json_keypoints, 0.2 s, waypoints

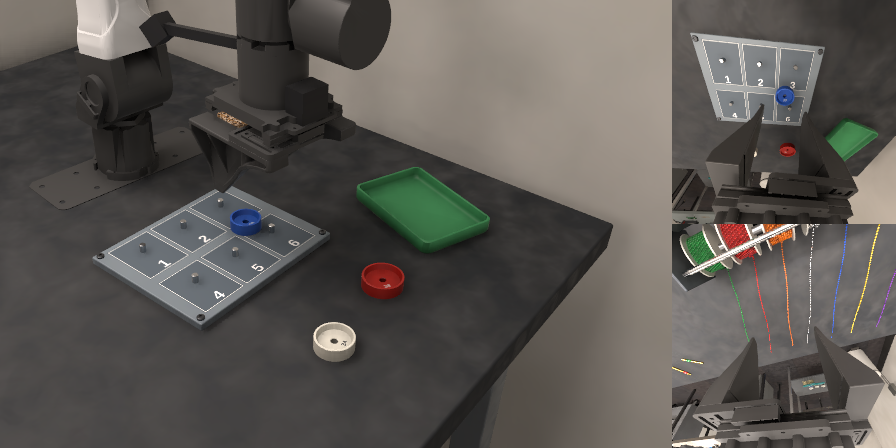R 398 -296 123, 9 1 -100, 3 100 1, 75. L 247 307 73, 0 0 -100, 1 100 0, 50. Camera 716 -86 434, -55 62 -57, 73 69 4
{"right": {"points": [388.3, -297.3, 242.3, 397.3, -343.5, 122.1, 399.7, -248.5, 123.4]}, "left": {"points": [246.4, 306.6, 192.6, 247.2, 341.8, 72.7, 246.5, 271.8, 72.6]}}

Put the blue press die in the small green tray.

{"left": {"points": [247.0, 306.6, 176.6, 247.3, 341.8, 56.7, 246.5, 271.8, 56.6]}}
